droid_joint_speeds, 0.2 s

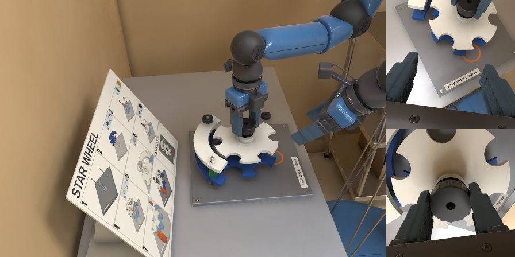R joints -28 25 77 0 -102 -94, 525 20 983, 0 0 -100, -85 -53 0, 47. L joints 0 -21 135 22 -80 147, 410 133 1064, 52 -37 -77, -59 -81 -2, 80. Torso joints 829. Base. Camera 656 755 1611, 0 -76 -65, -100 5 -7

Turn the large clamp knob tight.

[0.00, 0.00, 0.00, 0.00, 0.00, 2.08, 0.61, 0.00, 0.00, 0.00, 0.00, 0.00, 0.00, 0.15, 0.000, 0.000, 0.000, 0.00]
